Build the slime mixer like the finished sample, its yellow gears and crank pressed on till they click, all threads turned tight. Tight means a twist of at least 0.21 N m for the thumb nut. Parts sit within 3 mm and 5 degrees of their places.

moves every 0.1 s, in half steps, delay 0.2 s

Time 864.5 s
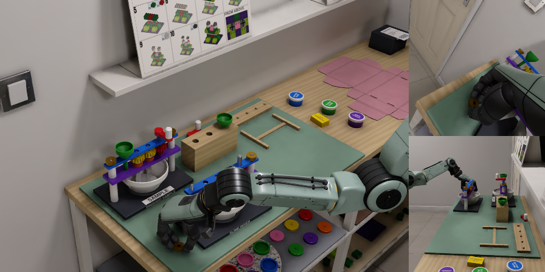C535 R490743485500600506411497545019t520535648i531575650m508572650r487549571e603696487

R489444505501500497500r500501498
R493420507502498496500r500502499
R502406511504496495500t500509498
R516404518505490497500i499496499m500494498
R528404525503486498500t500510498
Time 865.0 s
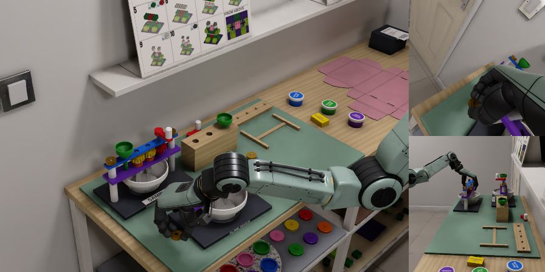C535 R489729486501600507410498544019t520535648i531575650m508572650r487551568e599693487

R529406534502484499500
R522410543500484500500
R519424552497486502500i500496499m499494497
R518444555494488502500
R513486539496494500500
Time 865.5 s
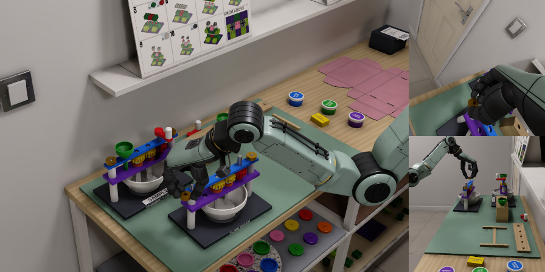C535 R495703495500600509405497532019t520536649i530575650m508572650r487552568e597693491

R505520516
R501524502
hold
hold
hold
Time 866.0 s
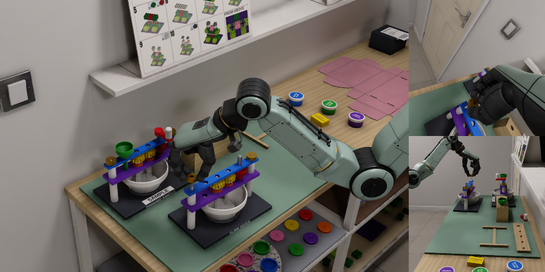C535 R497702501499600506404498528018t520536649i531574650m508571650r487552568e599694494

R501502502503500501500
R500506500506500498500
R499508498510500496500
R497506499511500498500
R499508503
